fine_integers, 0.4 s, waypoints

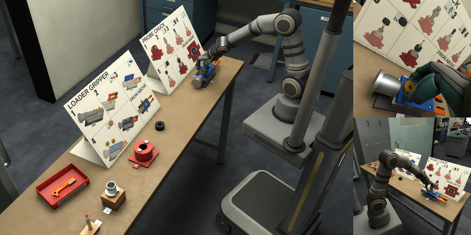R 520 67 65, -1 1 -100, 100 -7 -1, 22, tips 10 22 104, 18 56 105, 4 56 106. Base. Camera -399 1173 1048, 52 -53 -67, -71 -71 1
52004,6702,6532,-22880,-21317,-84,2169,1042,2181,10416,1814,5608,10489,376,5612,10551,0,0,0

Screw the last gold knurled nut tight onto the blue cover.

52241,6693,6652,-28225,-13782,-55,561,1626,4089,9800,1720,4522,10183,405,4817,10301,-6,4,1
